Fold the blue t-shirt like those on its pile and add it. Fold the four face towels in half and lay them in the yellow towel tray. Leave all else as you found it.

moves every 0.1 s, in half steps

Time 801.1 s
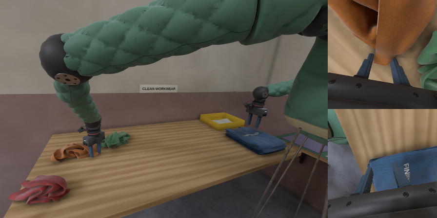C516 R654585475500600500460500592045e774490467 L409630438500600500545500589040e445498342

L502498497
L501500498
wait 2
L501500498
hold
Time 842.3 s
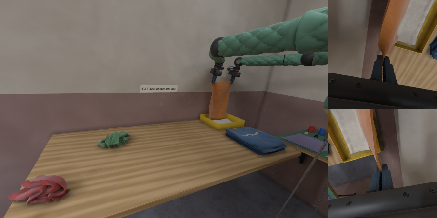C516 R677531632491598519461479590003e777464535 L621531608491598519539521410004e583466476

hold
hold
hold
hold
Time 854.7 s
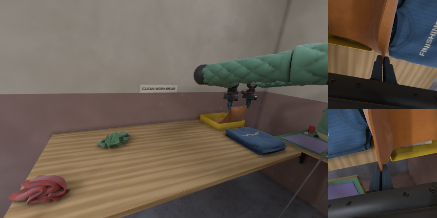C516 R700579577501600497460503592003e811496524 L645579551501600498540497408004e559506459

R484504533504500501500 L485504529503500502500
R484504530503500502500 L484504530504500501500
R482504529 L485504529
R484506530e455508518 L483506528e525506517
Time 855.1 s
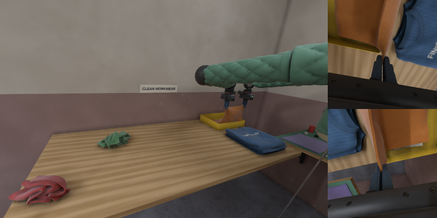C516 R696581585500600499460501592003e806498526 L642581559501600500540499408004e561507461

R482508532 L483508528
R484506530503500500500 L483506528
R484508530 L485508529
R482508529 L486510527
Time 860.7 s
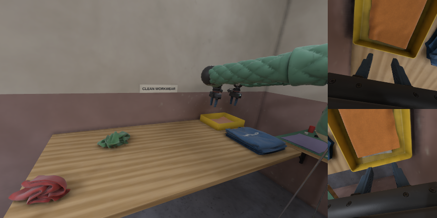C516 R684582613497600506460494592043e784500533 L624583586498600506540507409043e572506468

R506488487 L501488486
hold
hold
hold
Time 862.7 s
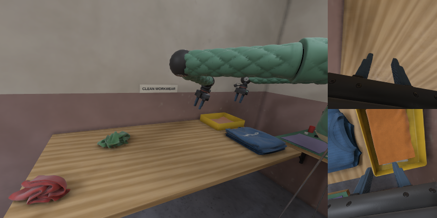C516 R682570591481598496461496592046e801497528 L570574529475596510554522419043e522494418

R493482467495498509500 L425496430505490509500
R495482465494498508500 L425496430505492509500e471496436
R495484465495500506500 L428498433506492512500e476494443
R495484468497500508503 L427498434506492512500e478496441
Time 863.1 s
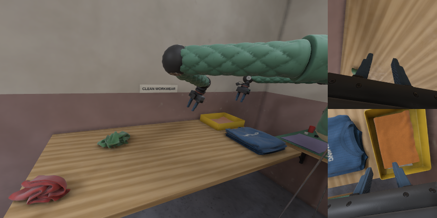C516 R681567583475597493460497592046e805497526 L554574514467593513557531424043e514492401

R493484467495500509500 L427500434507490511500
R493480467495500509500 L424498435510490513500
R493482464494500508500 L425506430510490516500
R493482464494500508500e497504500 L425508430510490516500e487504439
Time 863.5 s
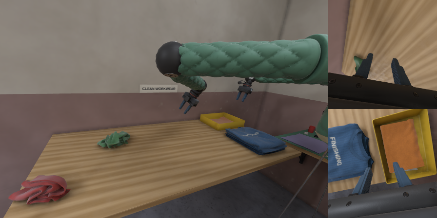C516 R679563576469594489460498592049e809499524 L537575500456588517558542431043e509492382

R491482463495498509500e498504499 L424510432512488517500e487504436
R492482465495500509500e500506500 L424512432513488518500e493510435
R491484463493500509500e500510500 L424516432515488517500e494512431
R491482463493500509500e501510498 L424516432516490518497e495512432
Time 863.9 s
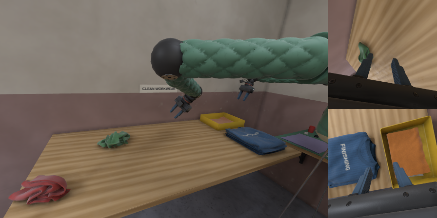C516 R677560568463592485460499592049e812498523 L519579485444580521558557441043e506493364

R491482463494500511500e501510498 L426516436516490518500e499512440
R490484461494498511500 L425520437516490518500e501514444
R491486460494498511500 L423522439516490518500e501512444
R491486460494500511500 L424522442518490517500e502508453
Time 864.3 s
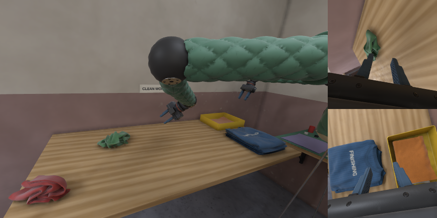C516 R674557560456588481460500592049e815499521 L502584472432569526553571454040e506495347

R491486460494500511500 L424524445518492517500
R491484460494500511500 L426522451516492515500
R491486457493500512500 L422526453514492514500
R491490457494500511500 L424526460516494512500
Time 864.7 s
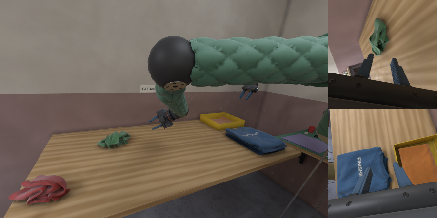C516 R672554551449583477460500592049e818502519 L484590461424557529548581466040e507497336

R491490457496500512500e502508497 L422530463514494511500
R491488454494500513500e502504497 L426532471513496510500
R492490453494500513500e504512495 L424540480511496509500
R490492451496500512500 L422546486512496507500
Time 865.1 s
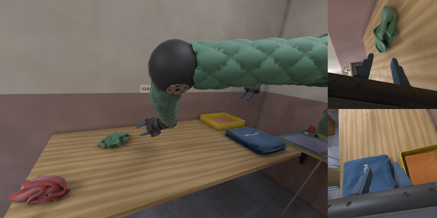C516 R669553541442577475460500592049e822503517 L466599456419549532543587475040e508499334

R489492453494500511500 L423550495512496507500
R489490450493498512500 L424554499511496506500
R492494458494500511500 L439544500509496505500e497524552
R497496472497500508500 L459528500506498505500
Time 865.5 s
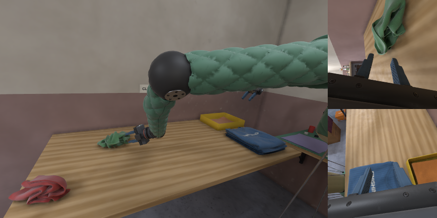C516 R666551532436572472460501592049e824505515 L451611456416543533540590483040e507504340

R500494484 L482510501
R501496493500500503500 L497500500
hold
R504498498
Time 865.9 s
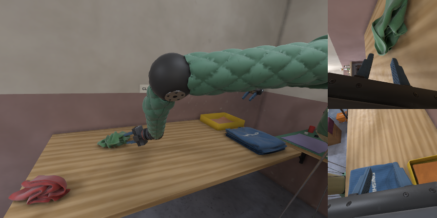C516 R666551530435570471460500592049e824506515 L449612456416542533539591484040e507505342

L501496498
hold
R504498501 L503496500
R507500501 L503496502
hold
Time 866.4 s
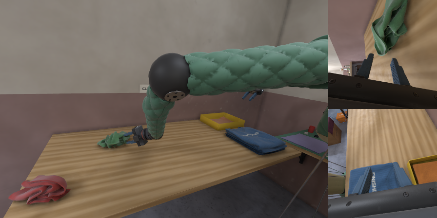C516 R666551531435571471460500592049e825506514 L449612456416542533539591484040e507505342

hold
L502494497
hold
L500496500
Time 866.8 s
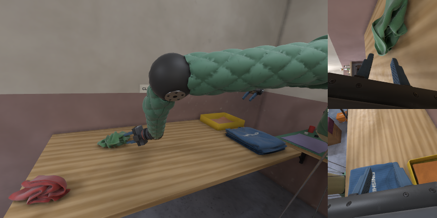C516 R666551531435570471460500592049e825506514 L449612456416542533539591484040e507505342

L493502502
L483506505
L474510507
L470514509
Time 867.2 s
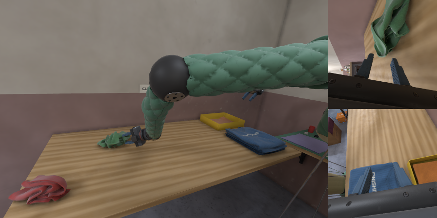C516 R666551531435571471460500592049e825506514 L445614457416542533539591484040e507506345

L470514509501500498500
L470512509
L468512508
L473512509
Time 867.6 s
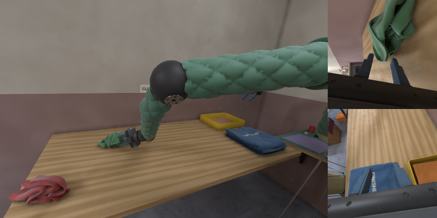C516 R666551531435571471460500592049e825506514 L437618460416543533540590484040e508509350

L479510507
L486504504
L494498501
L501496498502498501500
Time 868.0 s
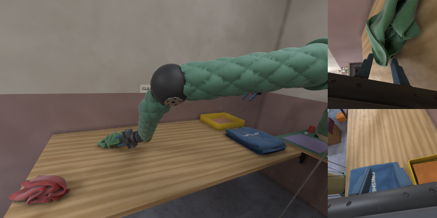C516 R666552531435571471460500592049e825506514 L434620461416543533540590484040e508511352

hold
L503494500500500500500
hold
L503496500
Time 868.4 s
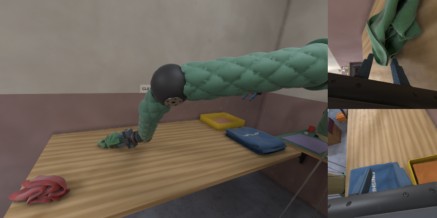C516 R666551531435571471460500592049e825506514 L434620461416543533540590485040e508511352

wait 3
L504494498
hold
hold
L503496500
L503496500500500500493
hold
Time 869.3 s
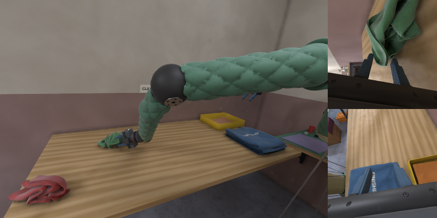C516 R666551531435571471460500592049e825506514 L434620461416543533540590485037e508511352

L503496500500500500493
L503496500500500500493
L501494498500500500493
L501494498500500500493
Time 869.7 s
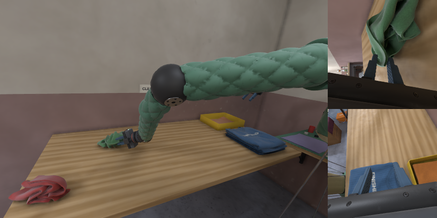C516 R666551531435571471460500592049e825506514 L434620461416543533540590485023e508511352

L503496500500500500493
L503496500502500501493
L502494497502500501494
L502494497500500500495
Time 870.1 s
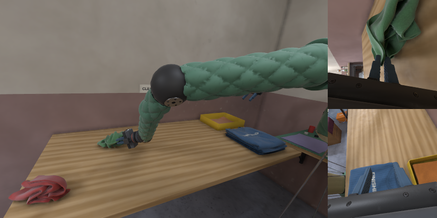C516 R666551531435571471460500592049e825506514 L434620461416542533540591485010e508511352

hold
L503496500499500502497
hold
L503496500500500500500
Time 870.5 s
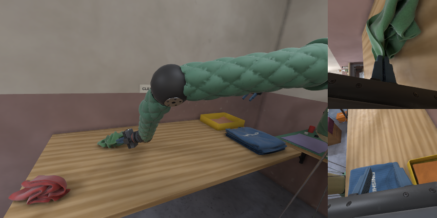C516 R666551531435571471460500592049e825506514 L434620461416542533540591485003e508511353

hold
hold
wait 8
L502478501497500495500
L498458503494500488500e496474502
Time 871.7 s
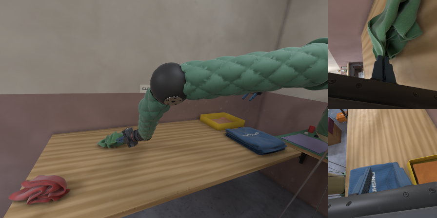C516 R666552531435571471460500592049e825506514 L434617461417545532542589484003e508510352

L495436506492502481500e494458495
L494420508489502476500
L497414508487502474500
L499416507487502474500
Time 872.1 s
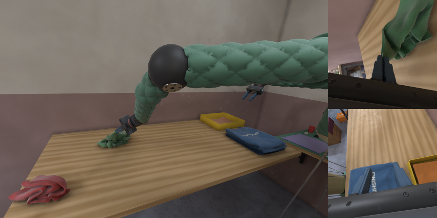C516 R666551530435570471460500592049e825506514 L432602463426561529557579476002e507499346

L501414506487504474500
L502414501489504476500
L506412499487504477500e498466499
L510406500486504476500e498466506
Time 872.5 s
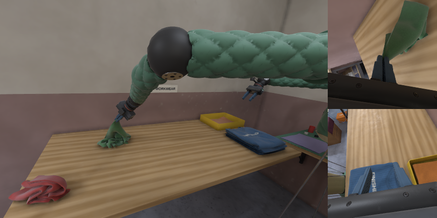C516 R666551531435571471460500592049e825506514 L433583464440576524569565467002e506491341

L516402502486506476500e497468510
L520404501487506477500
L524402502487506477500
L527402501487508477500
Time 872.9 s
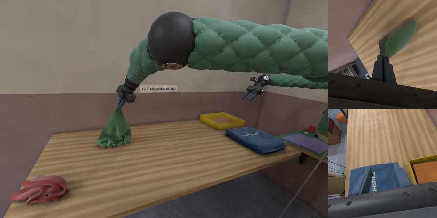C516 R666551531435570471460500592049e825506514 L437562465456588519577548458002e507485338

L532406502486508479500
L533408503486508479500
L536414503488510480500
L539418503491510483500e497476533
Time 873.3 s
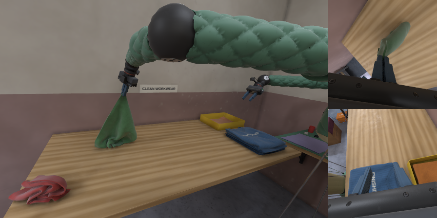C516 R666552531435570471460500592049e825506514 L444543465471595514579532448002e507481339

L540426504491510485500
L542432505491510485500
L545446505492510488500
L551450507493510489500
